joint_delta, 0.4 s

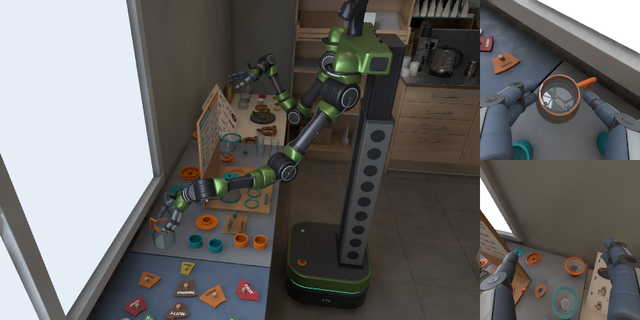R joints 23 22 127 82 -103 71, 597 -218 397, 85 40 -34, 42 -91 0, 126, tips 0 -75 146, 12 74 147, -12 74 147. L joints 36 37 61 47 -63 63, 737 607 102, 58 41 -71, 57 -82 0, 70, tips 0 44 145, 12 -43 146, -12 -43 146. Torso joints 573. Base. Camera 248 1663 1075, 14 -84 -52, -99 -16 -1

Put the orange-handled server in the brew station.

Rt500500500 L500501495502503497490t500495500i500505500m500504500 B500500500
